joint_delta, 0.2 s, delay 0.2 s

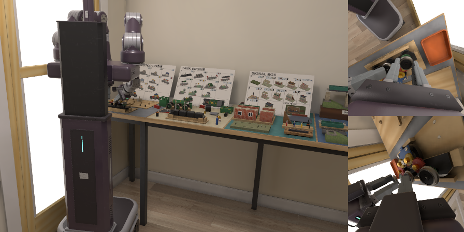R joints -13 45 67 90 -34 -70 75, 343 -6 72, 48 64 -60, -36 -48 -80, 0. L joints -21 42 32 100 1 6 -33, 368 69 85, 0 0 -100, 80 60 0, 33. Torso joints 831. Base. Camera -1590 -627 507, 96 12 -26, 13 -99 3

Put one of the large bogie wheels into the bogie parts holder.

R491510495490509514506501 L501492496504501511498490 T499 B500500500
